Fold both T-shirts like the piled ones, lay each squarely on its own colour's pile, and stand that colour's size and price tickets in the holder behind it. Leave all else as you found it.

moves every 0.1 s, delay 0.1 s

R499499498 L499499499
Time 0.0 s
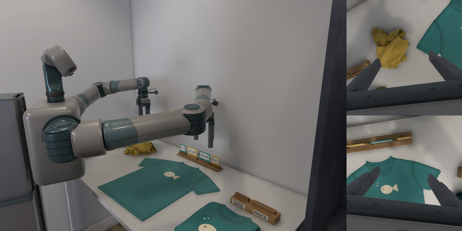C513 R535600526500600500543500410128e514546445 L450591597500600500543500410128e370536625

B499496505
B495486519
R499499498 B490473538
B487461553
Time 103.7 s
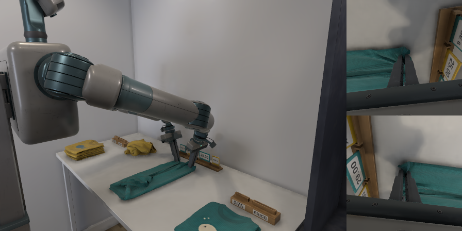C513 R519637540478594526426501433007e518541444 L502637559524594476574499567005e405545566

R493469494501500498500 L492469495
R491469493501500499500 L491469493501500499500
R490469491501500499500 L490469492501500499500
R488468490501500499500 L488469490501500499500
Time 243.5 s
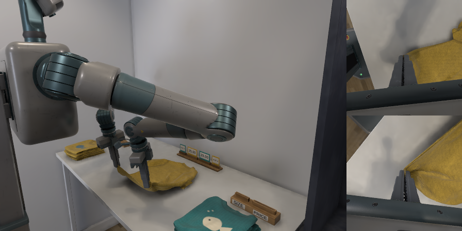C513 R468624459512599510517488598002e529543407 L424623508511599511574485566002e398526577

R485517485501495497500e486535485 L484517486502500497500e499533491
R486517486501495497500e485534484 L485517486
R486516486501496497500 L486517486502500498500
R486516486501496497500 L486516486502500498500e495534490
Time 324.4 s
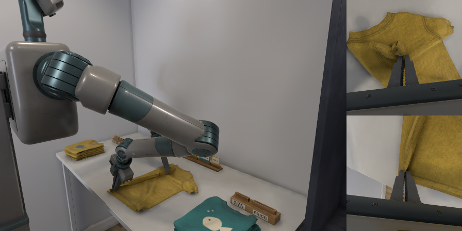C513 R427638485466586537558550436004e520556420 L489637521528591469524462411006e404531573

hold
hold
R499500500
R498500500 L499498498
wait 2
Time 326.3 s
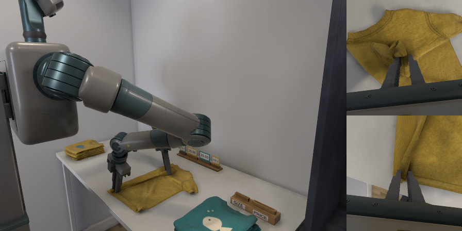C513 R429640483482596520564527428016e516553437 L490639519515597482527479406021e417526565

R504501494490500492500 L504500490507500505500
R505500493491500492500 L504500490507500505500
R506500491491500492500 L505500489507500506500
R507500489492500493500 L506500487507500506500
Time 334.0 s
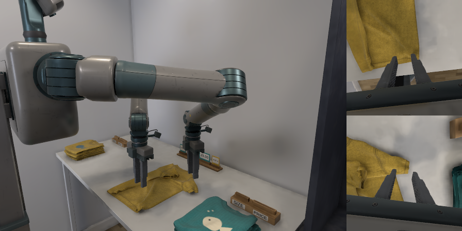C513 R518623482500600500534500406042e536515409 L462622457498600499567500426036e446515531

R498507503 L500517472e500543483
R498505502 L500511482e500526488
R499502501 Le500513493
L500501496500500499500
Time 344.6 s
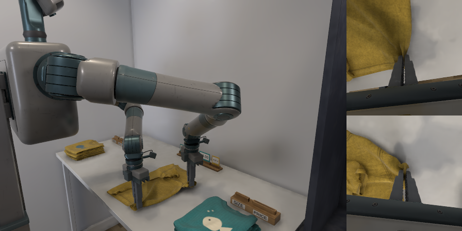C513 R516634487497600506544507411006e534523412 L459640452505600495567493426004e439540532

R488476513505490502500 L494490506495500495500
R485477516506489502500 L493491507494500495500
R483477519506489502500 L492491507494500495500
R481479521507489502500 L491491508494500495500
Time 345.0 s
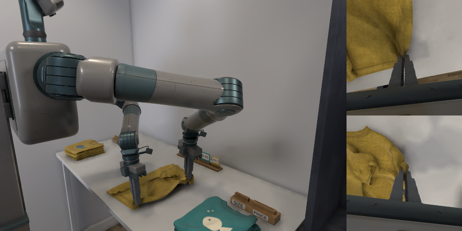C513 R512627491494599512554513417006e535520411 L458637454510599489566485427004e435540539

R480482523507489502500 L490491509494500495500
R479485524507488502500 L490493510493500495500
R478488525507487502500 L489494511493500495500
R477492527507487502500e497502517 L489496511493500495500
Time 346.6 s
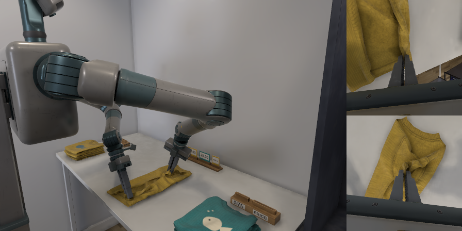C513 R491634515473591530583538460006e530533421 L449638464532588464559452435004e402552564

R498507501502497500500
L499500500499500499500
L499500499
hold
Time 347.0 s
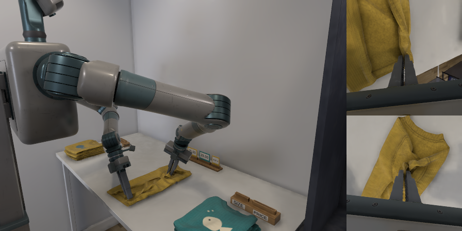C513 R491636515472591531584539462006e529534421 L448638464533587463558450436004e399554565

hold
hold
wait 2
R498501501499500499497 L497500502501500501500
R498503502498500498507 L496501505502500502507
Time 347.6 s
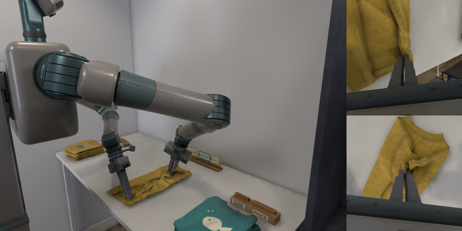C513 R491636515472591531584539462005e529534422 L448639464533587463558450436004e399555565

R497503503496500497500 L495501505504500504500
R496502503494500495507 L495500505507500506505
R496500503493500494500 L496500503509500507500
R496500503492500493500 L496500503509500508500
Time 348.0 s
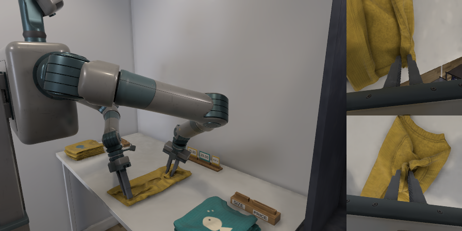C513 R490637516476593526586533460020e528533427 L447639465528590468561457433016e403552563

R495500504492500493500 L496500504510500508500
R494500505493500494503 L495501505510500508500
R493500506493500494500 L494501505510501508500
R492501506493500494500 L494501506510501508504
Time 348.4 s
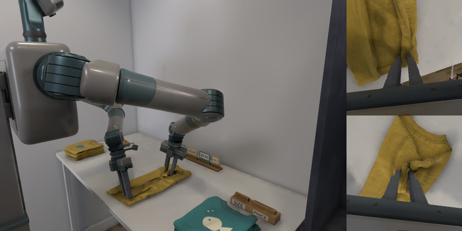C513 R488638518483597518588523458023e526531434 L446639467519596479564471429016e412549559

R493501506493500494500 L493501505510500508500
R492501506493500493500 L494500506510500508500
R491500507493500493500 L493500507510500508500
R489499508493500493500 L492500508509500508500
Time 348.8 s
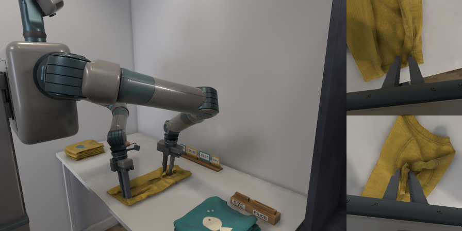C513 R487638519489599512589515457023e522530443 L444640469511599487566483427020e419546555

R488499510493500494500 L490500510508500507500
R487499511493500494500 L490500511508500506500
R487500511493500494500 L490500511507500506500e511490493
R487499511493500494503 L490498510507500505503
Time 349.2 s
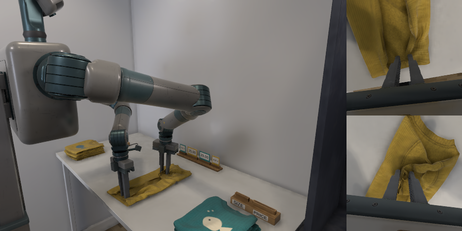C513 R483638523496600504590505456023e517529453 L441640472504600496567494426020e423543552

R490493507495501496500 L492494509505500504500
R494487503 L494488507
R498482500499502499500 L497484505
R499481499500502500500 L498482504501500501503
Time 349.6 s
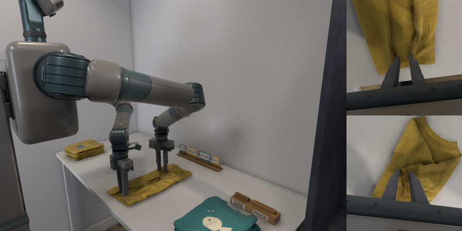C513 R480636525500600500589500455026e514527458 L439637474500600500567500426023e425540552

R499481498500503500500 L498482503
R499481498500503500503 L499482504500500500500
R499480498 L499482504
R499481498500502500500 L498482504500500500504
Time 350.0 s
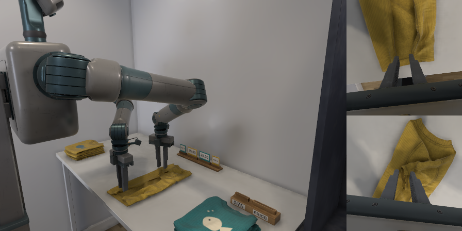C513 R481630524500600500588500452029e515523457 L439632476500600500567500426026e425536554

R499481498500502500500e503487500 L498482503
R499482498500503500500 L498484503
R500487499 L498488502
hold
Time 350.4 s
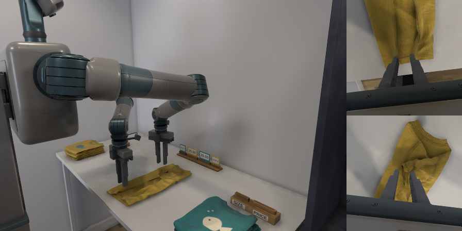C513 R481625524500600500587500450029e516519456 L439627477500600500567500426030e425532555

hold
hold
hold
R503490489500503500503 L496494511500496500500
R507482477500506500504 L493488523500493500503
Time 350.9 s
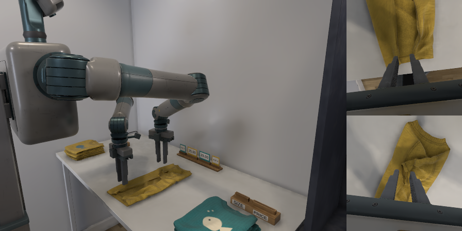C513 R481624523500600500586500449032e517518456 L439626477500600500567500426030e425531556

R512473466500509500500 L490481536500489499500
R513468459500511500500 L488477543500487499504
R515464454499512500500 L486475549500485500500
R515462450499513500504 L486473552500484500500e453468544
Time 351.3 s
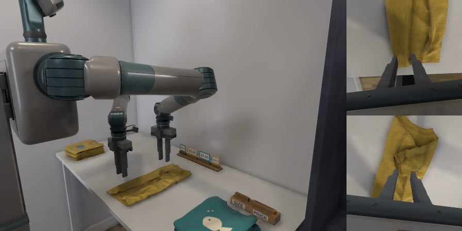C513 R485615512500600500580500440033e524511445 L435620490500600500576499435035e414526567

R510459449498512500500 L488473548499482501500
R502457449498511501500 L491472542499480501504
R494456451498508502500e513469461 L493473534498478501500
R488456453497506503504 L495474527498477501500
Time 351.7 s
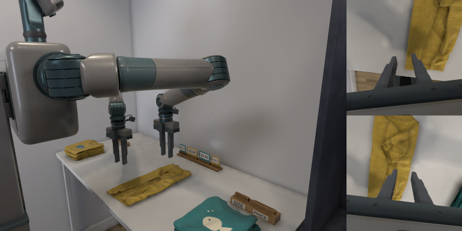C513 R488602497499600499572500431037e531502431 L431612504500600498588499453039e399517578

R486458456497505503500 L497476523497477501500
R485460459497505503500 L498478521497478502503
R487464462497504503500 L498480519497480502500
R488468467497503502500 L498482516498482501500
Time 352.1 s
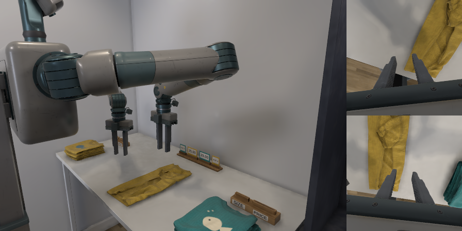C513 R485589484496600497568500427041e534494420 L431604511499600495597499475042e389512583

R491478477 L498487511499488501500
R494487487498501501500 L499492506499493500500
L499497502
R499498498
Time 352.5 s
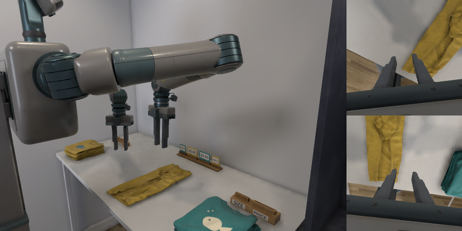C513 R483584478495600495567500426041e534490416 L430601514499600493599500486042e384510585

hold
hold
R497502498500503500500 L499501497500499500500
R495505497501506500500 L499503496500497500500
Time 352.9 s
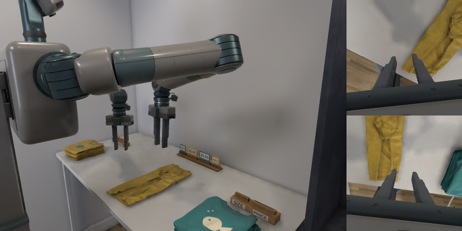C513 R483584478495600495567500426041e534490416 L430601514500600493599499486042e384510585

R493508497501510501500 L499504494499495499500
R492510496501512501500 L499506493499493499500
R491512496502514501500e502509496 L499507492498492499500
R490513495502516502500e501510496 L499508491498491499500
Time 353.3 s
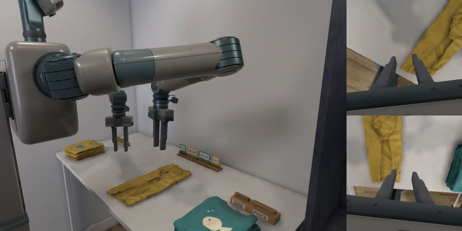C513 R480587477493600497556501417041e535493416 L430604512501600491600499494042e384513585

R489515494502517502500 L499508490498491498500
R488516493502519502500 L499509489498490498500
R488518493502520502500 L499510488497489498500
R487519493502522502500 L499511487497488498500e499515498
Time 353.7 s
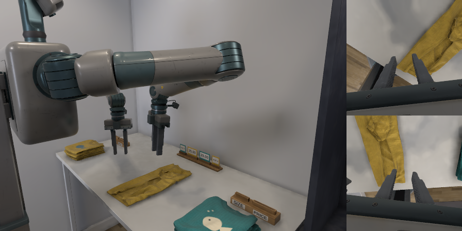C513 R478592475491600500540504409041e535497414 L430606509503599490600497503042e384517585

R486520493502523502500 L499511486497488498500
R486521493502524502500 L499512486497487498500
R485521493503524502500 L499512486497487498500
R485522492503525502500 L499513486497486498500
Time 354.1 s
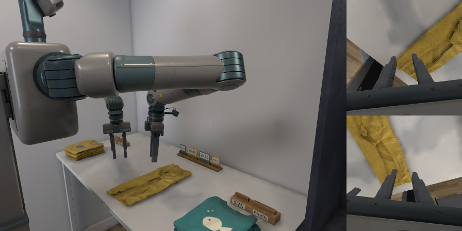C513 R474599473489599505516506401041e536504411 L430610505507599487598495517042e383523584

R485522492503525503500 L499513486497486498500
R485522492502526503500e500529489 L499513485497486498500
R484523493502526503500e499530491 L499513484496486498500
R481523493502526504500 L498514483496486498500
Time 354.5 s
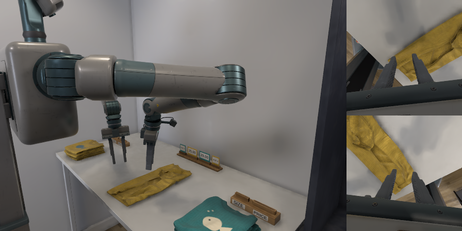C513 R469606470488599510488509401041e536514408 L431614501511598485595494532042e382531583

R478524493502525506500 L497515481495486498500
R475525493502524507500 L496515479494487498500
R473525493502523508500 L496515477493487498500
R473524493502522509500 L495515477493488498500
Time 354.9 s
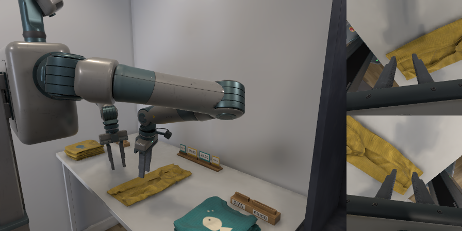C513 R462614468485598515462509408041e535526405 L430619495516597481589495546042e380540580

R474523494502520509500 L495514478494488499500
R476522494502519508500 L495513480494489499500
R477520495501518508500e490531486 L496512481495490499500
R479519495501517507500e490529486 L496511482495490499500
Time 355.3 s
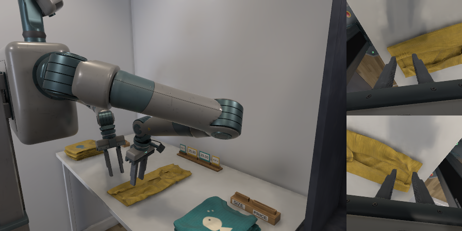C513 R455621466480596521442505419041e532538399 L429624488519595477582497557042e377549577

R481517496501515506500e490527487 L496510484495491499500
R483516496501514506500e490525487 L497509486495492499500
R485513497501512505500 L497508488496493499500
R487511497501510504500 L497507489497494500500
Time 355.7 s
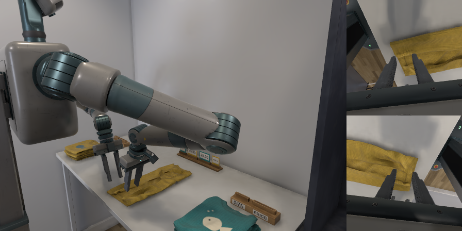C513 R450626465477594524430501429041e529546395 L428627484522594474577499564042e374555575

R491507498501507503500 L498504492498496500500
hold
hold
L499500499
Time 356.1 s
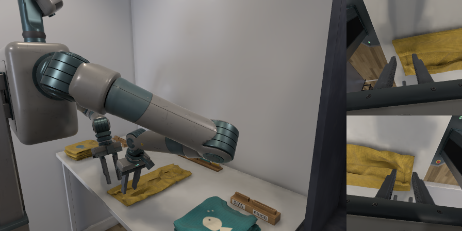C513 R448628464476593527425500433041e527549393 L428628482523594474574500567042e373558574

hold
hold
R499504499 L499504500e500498501
R499509499 L499509500e498501500
R499514499 L499515500e496504499
